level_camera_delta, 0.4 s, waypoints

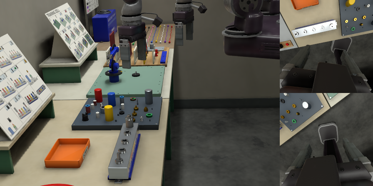R 166 374 1612, 0 100 0, 48 0 88, 94. L -38 355 1268, 0 100 0, 48 0 88, 94. Base. Camera 648, -2 35 94, 100 6 0

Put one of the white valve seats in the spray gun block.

R499500500500500500500 L499500500500500500500 B591461489
